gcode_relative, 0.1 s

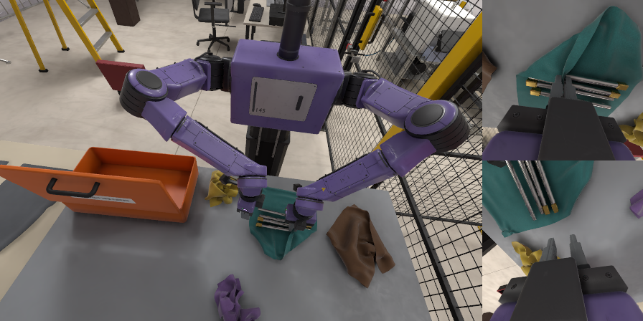R 412 -58 962, 0 0 -100, 98 -17 0, 29. L 403 119 876, 1 0 -100, -1 -100 0, 7. Base. Camera 748 -62 1657, -62 -5 -78, -14 99 4

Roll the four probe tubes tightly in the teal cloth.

T2 G91 G1 X0.2 Y1.4 Z5.3 A0.4 B0.3 C-1.0 S6.2
